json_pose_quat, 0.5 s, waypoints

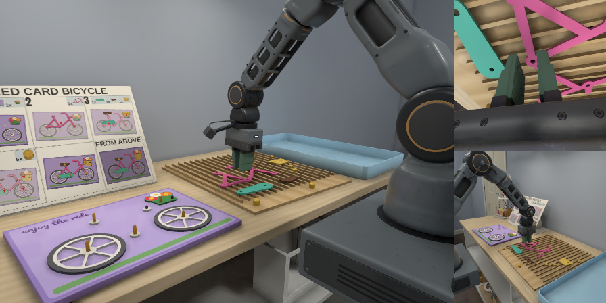R 506 9 65, 0 1 -100, 100 -8 0, 19. Base. Camera -81 584 291, 73 -65 -23, -66 -75 2
{"arm": {"position": [0.506, 0.009, 0.065], "rotation": [0.004, -0.733, -0.680, -0.006], "gripper": 0.019}, "base": [0.000, 0.000, 0.000]}

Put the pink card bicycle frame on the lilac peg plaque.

{"arm": {"position": [0.505, 0.007, 0.060], "rotation": [0.003, -0.723, -0.691, 0.000]}}
